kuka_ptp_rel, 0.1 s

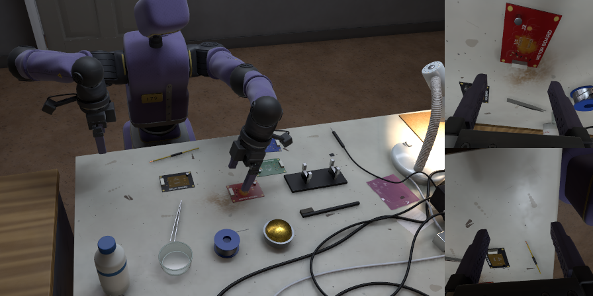R joints 148 47 -106 97 118 -100 139, 400 -172 101, 0 0 -100, -100 1 0, 68. L joints 121 16 -87 29 106 -99 113, 546 128 59, 3 -27 -96, 99 11 0, 68. Torso joints 88. Camera 1189 -106 723, -73 21 -65, 25 97 4

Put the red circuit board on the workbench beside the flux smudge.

L: PTP_REL {A1 -1.43, A2 -2.02, A3 -0.70, A4 -4.52, A5 -1.40, A6 -0.07, A7 -4.47}
